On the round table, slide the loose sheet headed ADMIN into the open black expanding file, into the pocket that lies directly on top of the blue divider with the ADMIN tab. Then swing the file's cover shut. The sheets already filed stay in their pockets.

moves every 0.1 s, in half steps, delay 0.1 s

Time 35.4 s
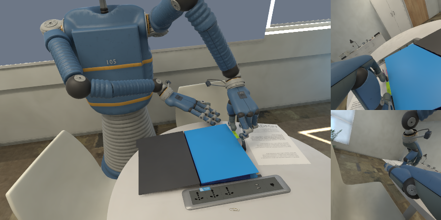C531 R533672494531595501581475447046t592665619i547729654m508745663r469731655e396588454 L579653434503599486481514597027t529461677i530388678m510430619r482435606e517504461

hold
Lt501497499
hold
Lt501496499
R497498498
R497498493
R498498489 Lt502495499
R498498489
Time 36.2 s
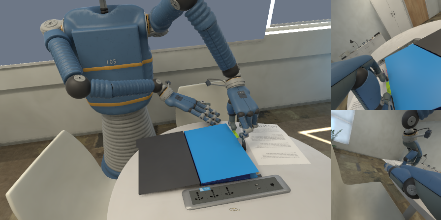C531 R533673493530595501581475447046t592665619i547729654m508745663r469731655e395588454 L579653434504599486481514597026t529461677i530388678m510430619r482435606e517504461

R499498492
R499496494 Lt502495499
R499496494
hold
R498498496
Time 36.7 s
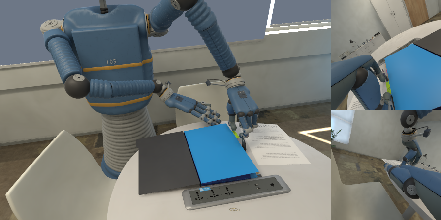C531 R534673492530595501581475447046t592665619i547729654m508745663r469731656e395587453 L579653434504599487481514597026t530460677i530388678m510430619r482435606e517504461

R498498496 Lt501495499
R499496494
R499496494
R499496494r499501499 Lt501495499
R499496502500500500500 L499496502500500500500
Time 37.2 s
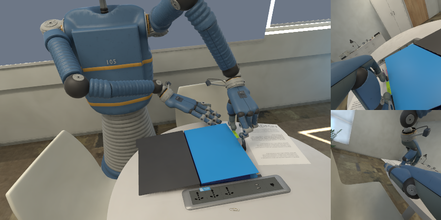C531 R534673491531595501581474447046t592665619i547729654m508745663r471730657e395586453 L579653434503599487481514597025t530460677i530388678m510430619r482435606e517504461

R498496503r498502498
R498496503
Rr498502498
hold
hold
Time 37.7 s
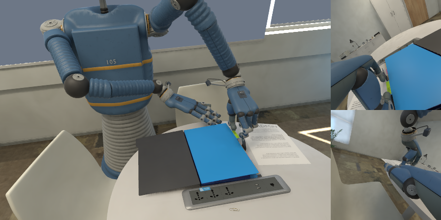C531 R534673491530595501581475447046t592665619i547729654m508745663r470731655e395586453 L579653435503599487481514597024t530459677i530388678m510430619r482435606e517504461

Rr498502497 Lt500497499
hold
R499498502501504498500 L499496502
R500500500r498501498 L503496507t500498499
L508496513
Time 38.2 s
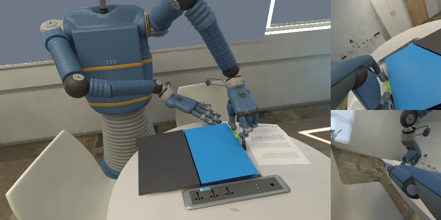C531 R534673491531595501581475447046t592665619i547729654m508745663r470732654e395587453 L579653435503599487481514597024t530458677i530388678m510430619r482435606e517504461

L518492520
R498496499 L523490526
R498490499r497501498 L529480528t499503500
R496484499500502500500 L535470530t499505500
R494478498r497501499 L541462529500498500500
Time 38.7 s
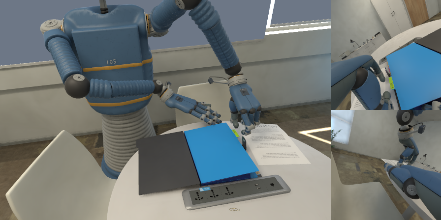C531 R534672491531595501580474447046t592665619i547729654m508745663r470730655e395586453 L584651439504599486481514597025t530459676i530388678m510430619r482435606e522503463

R494474498r497502498 L540460531500494500500
R494472498 L535460530500484503500
R494472498r497501499 L528462530500474503500
R491472499 L522466531501464506500e490476507
R492472501 L520468531502458504500
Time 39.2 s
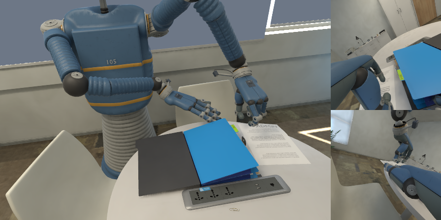C531 R533667491531595501580474446046t592665619i547729654m508745663r468731655e394583451 L592643445503599487468514594027t529462676i530388678m510430619r482435606e524496467

R490472500r499502499 L517470532502454504500
R493470500r500502499e498492496 L518468530501454506500
R490470500e496490495 L518470530503456507500
R490472500r501498502 L521472530506456509500
R488474499r501497503 L521476530507458510500
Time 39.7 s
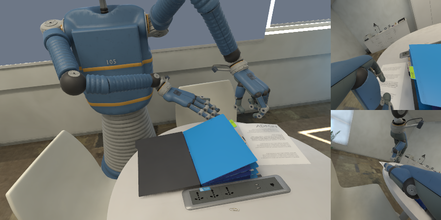C531 R531662491531595501580474446046t592665619i547729654m508745663r468731656e393580449 L597638452501599489438510578027t529462676i530388678m510430619r482435606e520489469

R488476499r501498501 L522476528506458512500
R490478500r500502497 L522476528506458512500
R492480501r500505494 L525476527505458513500
Rr499505494 L525480527507458515500
Rr499504495 L525482527507458517500e542458552
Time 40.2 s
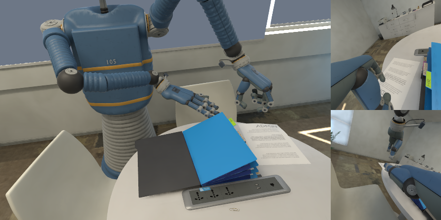C531 R530658490531595501580474446046t592665619i547729654m508745663r470731655e392578447 L602634458493599492416499555027t529462676i530388678m510430619r482435606e521478476

L525484527506460519500
L524484525504462518500
L521486522504468515500
Rr499501499 L514490518502474511500
L507492510
